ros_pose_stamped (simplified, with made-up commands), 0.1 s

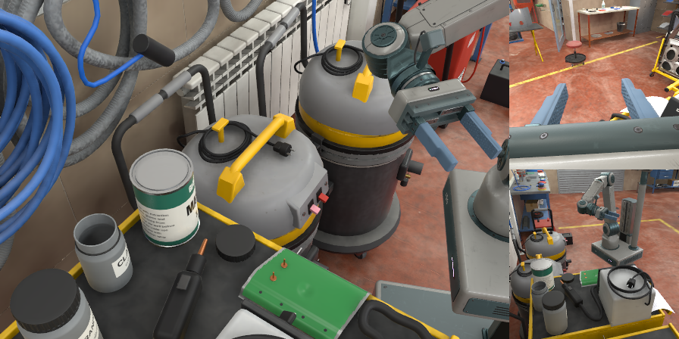R 271 262 1268, -54 82 -16, 83 56 7, 67. Camera 463 828 1760, 13 -69 -71, -98 -19 0
pose: {position: {x: 0.2711, y: 0.2624, z: 1.2678}, orientation: {x: -0.336, y: -0.685, z: -0.327, w: 0.557}}
gripper: {position: 0.0671}

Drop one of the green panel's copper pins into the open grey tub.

pose: {position: {x: 0.2922, y: 0.2581, z: 1.2453}, orientation: {x: -0.396, y: -0.673, z: -0.331, w: 0.529}}
gripper: {position: 0.0271}
